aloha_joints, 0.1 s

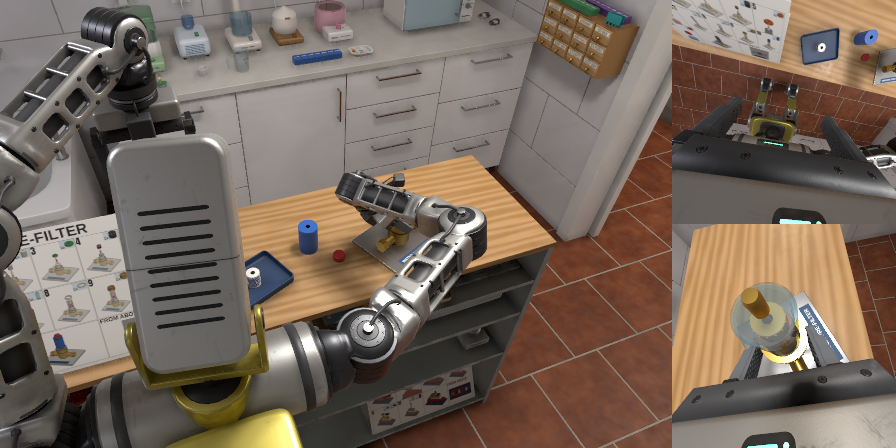R joints 98 63 -109 92 54 -95 114, 474 -506 79, 7 -68 -73, -99 -11 0, 59. L joints 161 0 -125 58 -17 110 -132, 341 13 464, 0 0 -100, 0 -100 0, 110. Torso joints 406. Base. Camera -331 -29 931, 68 -26 -68, -35 -94 1
[2.806, -0.003, -2.182, 1.014, -0.288, 1.913, -2.308, 1.00, 1.705, 1.103, -1.908, 1.605, 0.936, -1.657, 1.991, 0.53, 0.406, 0.000, 0.000, 0.000]

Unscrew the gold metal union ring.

[2.805, -0.007, -2.181, 1.004, -0.289, 1.919, -2.309, 1.00, 1.766, 1.267, -1.959, 1.788, 0.833, -1.457, 1.756, 0.48, 0.405, 0.000, 0.000, 0.000]
